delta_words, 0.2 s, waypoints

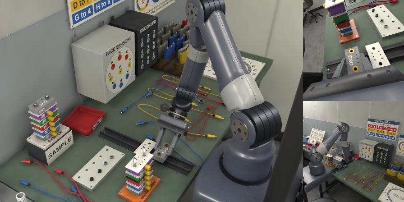R 52 898 933, -37 71 -60, -85 0 52, 43. Base. Camera 943, 1 59 81, 100 -1 0

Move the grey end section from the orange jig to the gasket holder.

R right 1 down 6 tipaway 0 close 10 B500500500
